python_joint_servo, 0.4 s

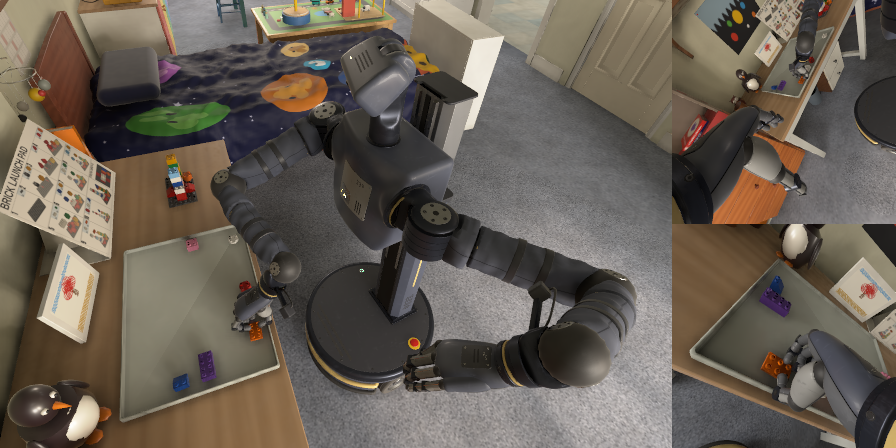R joints 73 3 -96 101 37 -98 111, 459 89 8, 1 6 -100, 98 -20 -1, 8, tips 18 31 106, 18 63 108, 7 43 74, -10 41 66, -22 39 60. L joints 91 126 -60 116 132 -93 -44, 222 470 284, 0 0 -100, -71 70 0, 96, tips 15 12 123, 21 -106 124, 4 -106 125, -13 -107 122, -28 -104 102. Torso joints 542. Base. Camera 499 571 902, -33 -58 -74, -88 48 2
right.servo_j([1.277, 0.056, -1.672, 1.771, 0.645, -1.703, 1.934])
right.gripper.move(0.008)
right.move_thumb(0.018, 0.031, 0.106)
right.move_index(0.018, 0.063, 0.108)
right.move_middle(0.007, 0.043, 0.074)
right.move_ring(-0.010, 0.041, 0.066)
right.move_little(-0.022, 0.039, 0.060)
left.servo_j([1.596, 2.193, -1.048, 2.016, 2.306, -1.617, -0.764])
left.gripper.move(0.096)
left.move_thumb(0.015, 0.012, 0.123)
left.move_index(0.021, -0.106, 0.124)
left.move_middle(0.004, -0.106, 0.125)
left.move_ring(-0.013, -0.107, 0.122)
left.move_little(-0.028, -0.104, 0.102)
torso.move(0.542)
base.move(0.000, 0.000, 0.000)

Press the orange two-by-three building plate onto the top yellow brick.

right.servo_j([1.276, 0.055, -1.676, 1.769, 0.641, -1.702, 1.935])
right.gripper.move(0.000)
right.move_thumb(0.018, 0.034, 0.104)
right.move_index(0.019, 0.059, 0.106)
right.move_middle(0.007, 0.043, 0.070)
right.move_ring(-0.010, 0.041, 0.062)
right.move_little(-0.020, 0.039, 0.056)
left.servo_j([1.595, 2.192, -1.048, 2.015, 2.306, -1.617, -0.764])
